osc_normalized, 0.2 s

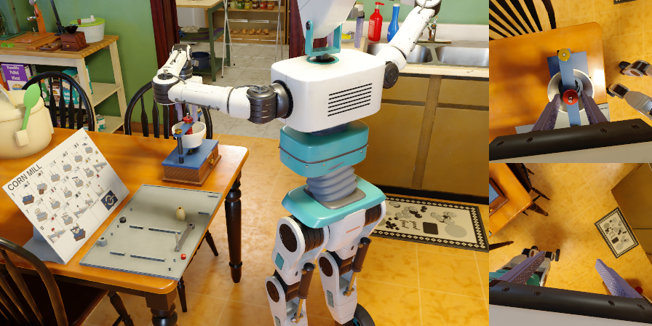R 364 -355 1215, 0 0 -100, 0 -100 0, 128. L 548 263 999, 0 0 -100, -73 -68 0, 52. Base. Camera -1022 916 1732, 76 -43 -49, -51 -86 -3

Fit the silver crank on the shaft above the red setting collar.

[0.000, 0.000, 0.000, 0.000, 0.000, 0.000, -1.00, -0.003, 0.003, 0.112, 0.000, 0.000, 0.000, 0.19, 0.000, 0.000, 0.000]
